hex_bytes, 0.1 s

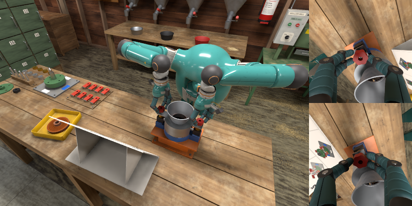R 29 532 578, 2 100 0, 74 -1 68, 31, tips 0 -25 145, 12 22 146, -12 22 146. L 200 533 493, 0 100 0, -86 0 -52, 31, tips 0 25 145, 12 -23 146, -12 -22 146. Base. Camera 726, 0 66 76, 100 1 0

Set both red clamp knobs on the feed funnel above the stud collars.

80F82E7FB80179D7448988007688008008667FF8008747FF7F17CB8037D378E6EB8C680088B80180078C80180078B800800800800
